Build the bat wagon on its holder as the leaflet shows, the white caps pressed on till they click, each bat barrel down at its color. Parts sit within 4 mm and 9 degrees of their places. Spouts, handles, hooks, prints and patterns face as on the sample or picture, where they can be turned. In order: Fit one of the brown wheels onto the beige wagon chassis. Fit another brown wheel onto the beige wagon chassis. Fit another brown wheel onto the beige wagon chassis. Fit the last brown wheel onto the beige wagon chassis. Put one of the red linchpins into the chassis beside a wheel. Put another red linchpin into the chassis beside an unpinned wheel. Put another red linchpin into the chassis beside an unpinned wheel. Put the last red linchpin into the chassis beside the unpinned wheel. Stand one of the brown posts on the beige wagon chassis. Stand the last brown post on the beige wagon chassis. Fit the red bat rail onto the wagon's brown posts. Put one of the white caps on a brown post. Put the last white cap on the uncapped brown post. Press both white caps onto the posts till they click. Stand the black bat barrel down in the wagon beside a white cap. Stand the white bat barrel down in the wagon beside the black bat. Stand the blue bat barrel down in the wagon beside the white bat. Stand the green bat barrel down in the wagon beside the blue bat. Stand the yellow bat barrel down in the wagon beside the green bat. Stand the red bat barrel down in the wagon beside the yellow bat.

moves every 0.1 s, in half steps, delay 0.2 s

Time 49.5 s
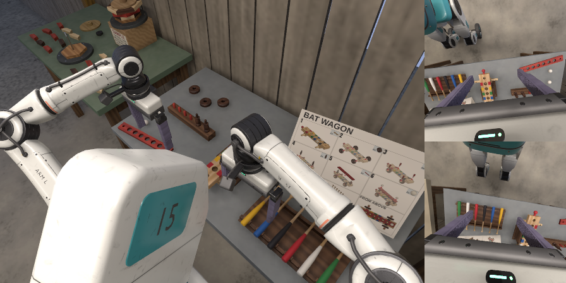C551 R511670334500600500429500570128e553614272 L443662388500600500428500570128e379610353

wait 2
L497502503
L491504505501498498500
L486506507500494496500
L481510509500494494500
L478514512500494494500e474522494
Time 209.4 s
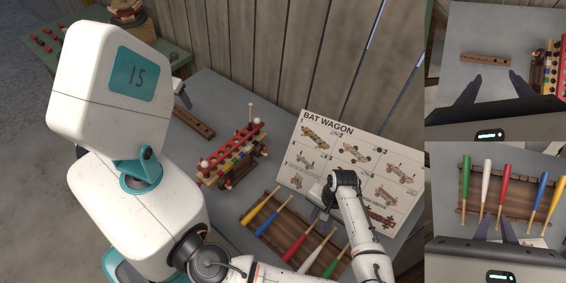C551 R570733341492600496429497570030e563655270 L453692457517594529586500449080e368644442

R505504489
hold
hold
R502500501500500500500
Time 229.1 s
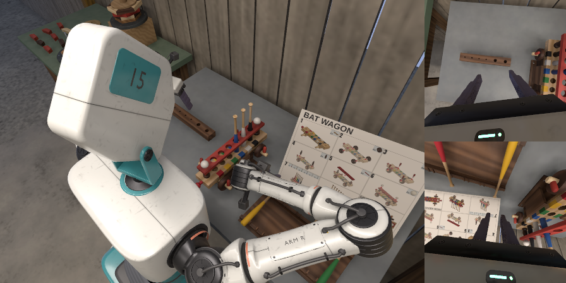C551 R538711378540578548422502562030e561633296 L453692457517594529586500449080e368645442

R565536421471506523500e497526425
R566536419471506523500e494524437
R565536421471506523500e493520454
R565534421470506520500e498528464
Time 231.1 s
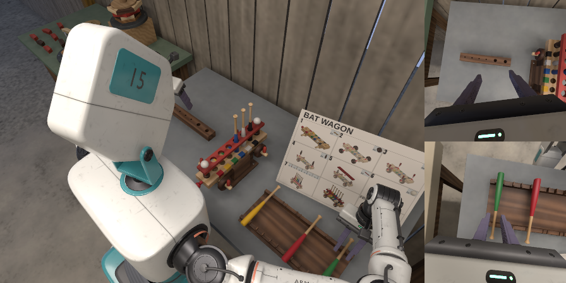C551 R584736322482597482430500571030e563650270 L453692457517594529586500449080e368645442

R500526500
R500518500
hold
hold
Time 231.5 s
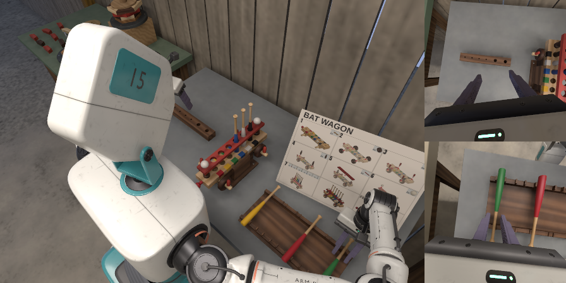C551 R584742322482597482430500571030e564652271 L453692457517594529586500449080e368645442

R499500502503500499470
hold
R502500501500500500500
hold
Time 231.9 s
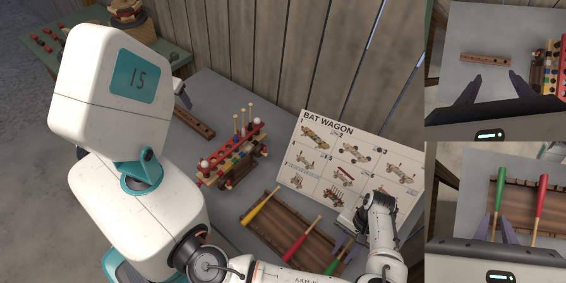C551 R584743322482597482430500571030e564652271 L453692457517594529586500449080e368645442

hold
hold
hold
hold
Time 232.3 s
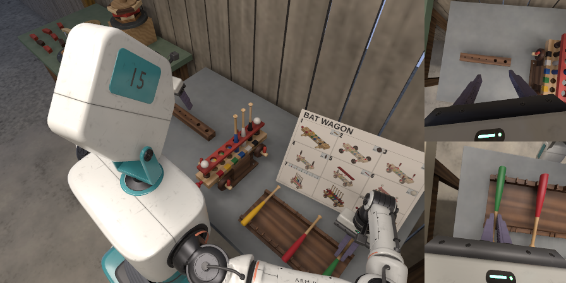C551 R585743322482597482430500571009e564652271 L453692457517594529586500449080e368645442

R498490499
R497476501
R492460510504498500500
R483448519510496498500
R469444537518490494500
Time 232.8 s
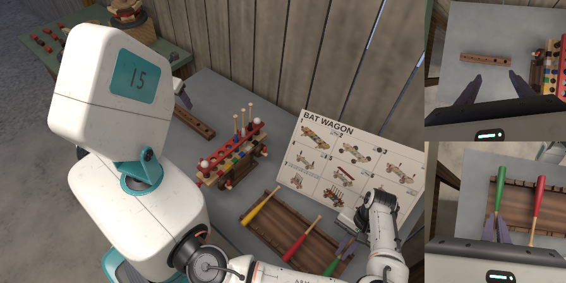C551 R584740322483597483430500571009e563652270 L453692457517594529586500449080e368645442

R453444554524486495500
R445446564528484495500e488484471
R444446566531484493500
R443444565531484493500
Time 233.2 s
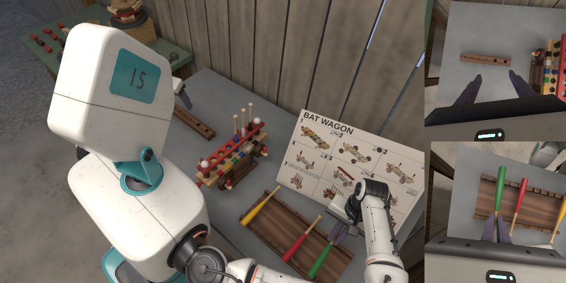C551 R576728332488599496424493565009e561649264 L453692457517594529586500449080e368645442

R443444565531484493500
R443444565531484493500
R442442567533484494500
R442442567534484492500
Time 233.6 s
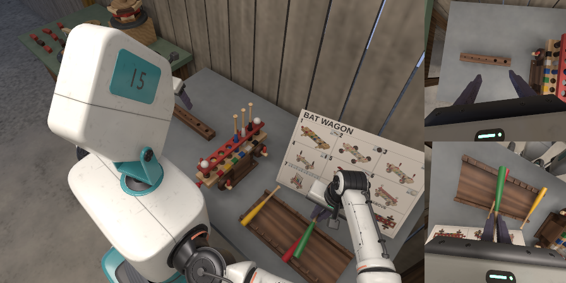C551 R564716346493598518416485552009e559647259 L453692457517594529586500449080e368645442

R443442565532484492500e497488497
R443442565531484493500e498482504
R443440565531484493500
R441440564532484492500
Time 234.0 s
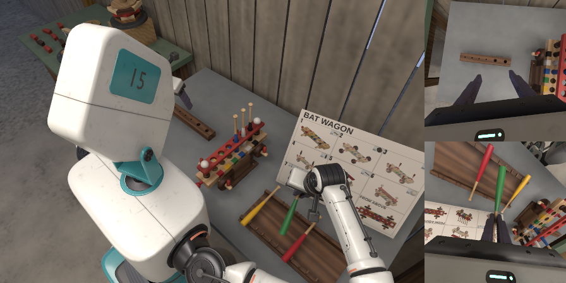C551 R551703360496591541409480537009e558646258 L453692457517594529586500449080e368645442

R441440564532484492500
R441440564531484493500
R441440564531482493500
R441440564532482492500
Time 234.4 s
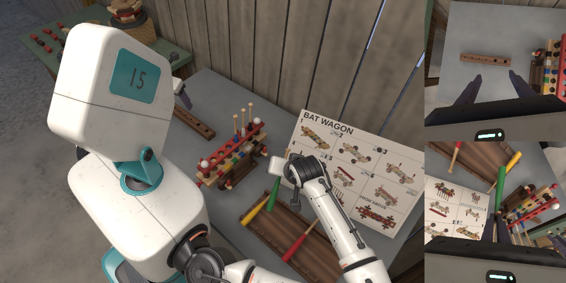C551 R538689375496580560404479521009e559643261 L453692457517594529586500449080e368645442

R439442563534484492500e505480530
R439448563534484492500e505480535
R440456561532484492500e508490542
R440468561532484492500e510498550
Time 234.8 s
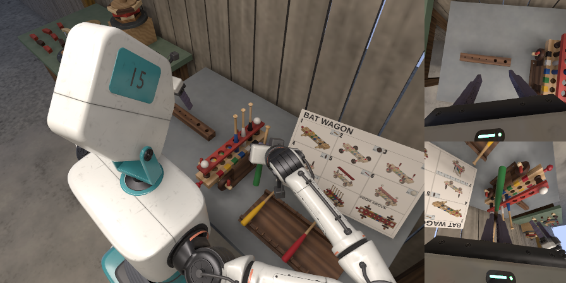C551 R525677389492564577402482504009e560639267 L453692457517594529586500449080e368644442

R440478561532484492500e512506555
R438488561532484492500e514522564
R439496559531484493500
R446502551528484495500
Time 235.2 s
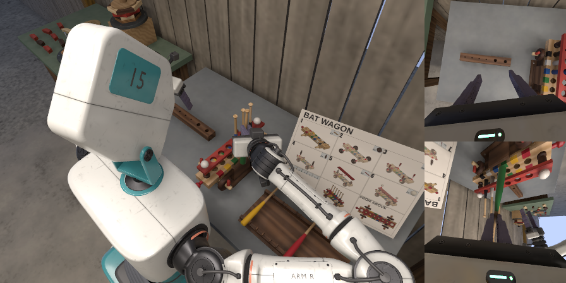C551 R512670402486545588401490489009e562638278 L453692457517594529586500449080e368645442

R456506542524488495500
R468506530518492494500
R482504518510496496500
R492502508504498500500
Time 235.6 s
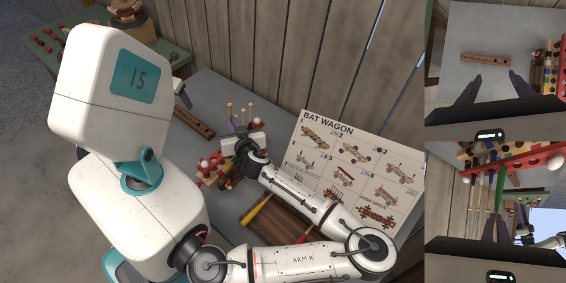C551 R500671413477529593403498477009e565648293 L453692457517594529586500449080e368645442

R499502502502500501500
hold
R500500500
hold
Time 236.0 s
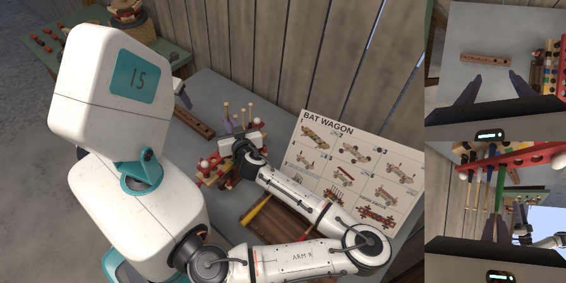C551 R499672415477526594403500476009e565653296 L453692457517594529586500449080e368645442

R500504500
R500512500
R500526500
R500538500503500499500
R500548500e501542498
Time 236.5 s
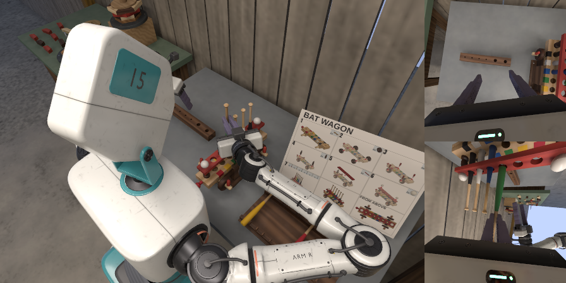C551 R499673415477526594403500476009e565654296 L453692457517594529586500449080e368645442

R500554500500500500500
R500556500
R500552500
R500540500
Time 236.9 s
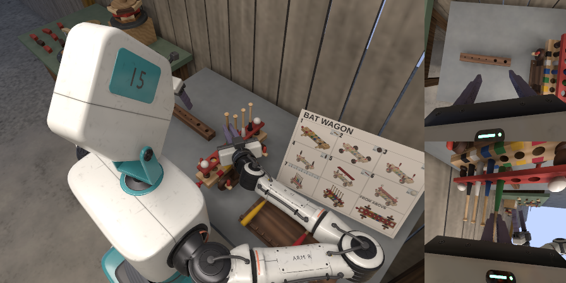C551 R499684415477525594403500476009e565663296 L453692457517594529586500449080e368644442

R500528500
R500516500
hold
hold
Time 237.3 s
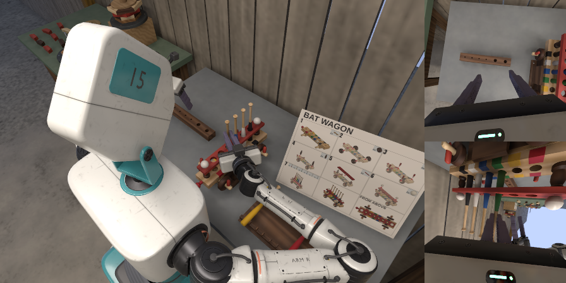C551 R499692415477525594403500476009e565671295 L453692457517594529586500449080e368644442

hold
R500500500500500500514
hold
hold
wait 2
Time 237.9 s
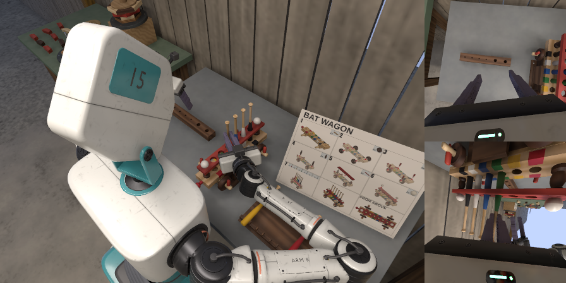C551 R499692415477525594403500476010e564671295 L453692457517594529586500449080e368644442

hold
R500498494
R504496484
R511498474497502503507
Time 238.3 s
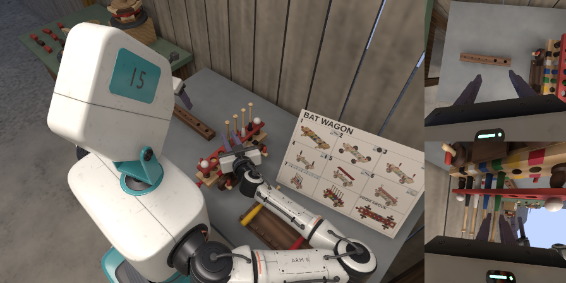C551 R499692415477525594403500476023e564671295 L453692457517594529586500449080e368644442

R516502468490502504500
R518514466482504508500
R522526472474506511500e505444483
R523532477469508513500e505436493
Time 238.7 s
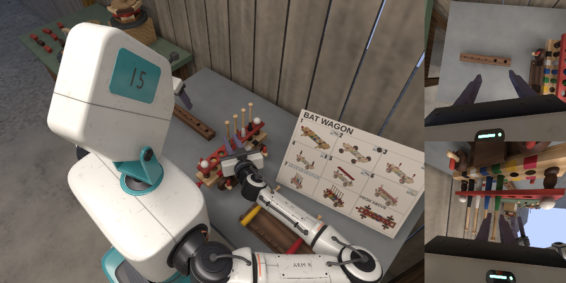C551 R501692410477528593403498477023e565669290 L453692457517594529586500449080e368644442

R524534480466508514500e501442498 Le500500500
R524534480466508514500
R524534480466508514500
R522536479466508514500
